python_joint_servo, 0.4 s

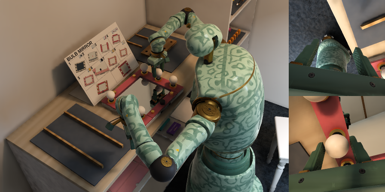R joints 117 59 -96 132 -118 108 -113, 421 -229 867, -1 0 -100, 49 87 0, 52. L joints 121 73 -87 127 146 -124 -52, 425 315 930, 1 0 -100, 49 -87 1, 72. Torso joints 172. Base. Camera 97 1177 2029, 21 -70 -68, -97 -24 -5
right.servo_j([2.044, 1.034, -1.671, 2.298, -2.061, 1.883, -1.975])
right.gripper.move(0.052)
left.servo_j([2.108, 1.276, -1.514, 2.222, 2.553, -2.170, -0.904])
left.gripper.move(0.072)
torso.move(0.172)
base.move(0.000, 0.000, 0.000)

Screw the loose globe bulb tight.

right.servo_j([1.993, 1.035, -1.619, 2.295, -2.087, 1.911, -1.406])
right.gripper.move(0.032)
left.servo_j([2.103, 1.275, -1.515, 2.220, 2.548, -2.167, -0.907])
torso.move(0.173)
